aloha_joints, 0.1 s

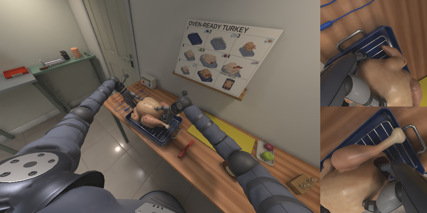R joints 52 -1 -59 75 55 -71 149, 544 201 1018, 7 94 -33, 7 -34 -94, 47, tips 16 16 124, 23 78 125, 8 78 126, -10 43 56, -22 42 51. L joints 50 43 -33 47 90 -91 70, 601 354 1006, -6 -96 -27, -21 -25 95, 96, tips 16 -4 125, 21 -122 114, 3 -126 114, -13 -122 112, -28 -112 96. Torso joints 821. Base. Camera 131 32 1533, 65 25 -72, 35 -94 0
[0.875, 0.757, -0.571, 0.824, 1.571, -1.588, 1.213, 1.00, 0.016, -0.004, 0.125, 0.021, -0.122, 0.114, 0.003, -0.126, 0.114, -0.013, -0.122, 0.112, -0.028, -0.112, 0.096, 0.899, -0.016, -1.031, 1.303, 0.968, -1.247, 2.597, 0.49, 0.016, 0.016, 0.124, 0.023, 0.078, 0.125, 0.008, 0.078, 0.126, -0.010, 0.043, 0.056, -0.022, 0.042, 0.051, 0.821, 0.000, 0.000, 0.000]

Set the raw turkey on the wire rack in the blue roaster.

[0.855, 0.777, -0.561, 0.888, 1.582, -1.583, 1.245, 0.94, 0.016, -0.013, 0.125, 0.020, -0.102, 0.122, 0.004, -0.113, 0.117, -0.013, -0.119, 0.113, -0.028, -0.112, 0.097, 0.908, -0.016, -1.035, 1.321, 0.962, -1.265, 2.613, 0.33, 0.018, 0.051, 0.114, 0.023, 0.062, 0.123, 0.006, 0.055, 0.119, -0.011, 0.043, 0.056, -0.022, 0.042, 0.051, 0.822, 0.000, 0.000, 0.001]
